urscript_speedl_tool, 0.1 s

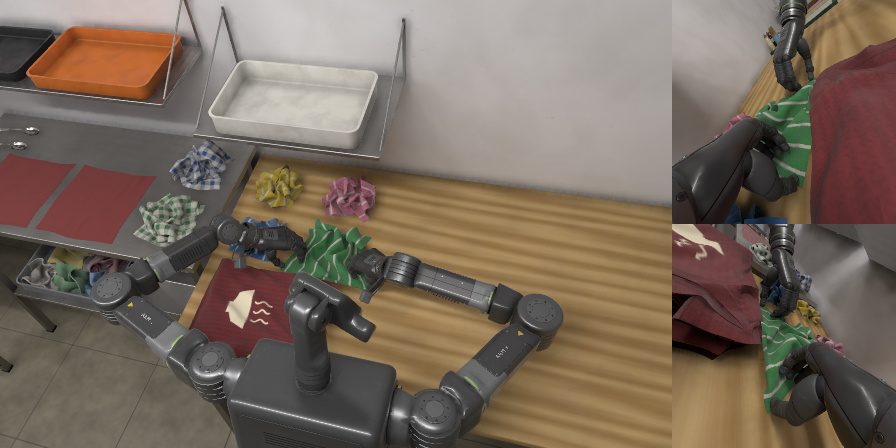R -57 1274 829, -11 98 14, -66 -18 73, 36, tips 15 22 124, 21 73 125, 4 73 125, -12 73 122, -28 75 109. L -254 1274 905, 17 98 3, -97 17 -19, 37, tips 15 -20 124, 21 -72 125, 4 -72 125, -12 -73 122, -27 -75 109. Base. Camera 1293, -8 78 63, 99 10 0

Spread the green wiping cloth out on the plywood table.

speedl(in_tool([0.010, 0.008, 0.008, 0.35, 0.05, -0.17]), a=5) # right
rq_move(143) # right
set_thumb([0.000, -0.014, 0.008]) # right
set_index([0.000, 0.000, 0.000]) # right
set_middle([0.000, 0.000, 0.000]) # right
set_ring([0.000, 0.000, 0.000]) # right
set_little([0.000, 0.000, 0.000]) # right
speedl(in_tool([0.000, -0.007, 0.017, -0.40, 0.06, 0.04]), a=5) # left
rq_move(149) # left
set_thumb([-0.007, 0.005, 0.012]) # left
set_index([0.000, 0.000, 0.000]) # left
set_middle([0.000, 0.000, 0.000]) # left
set_ring([0.000, 0.000, 0.000]) # left
set_little([0.000, 0.000, 0.000]) # left
set_base([0.000, 0.000, 0.00])
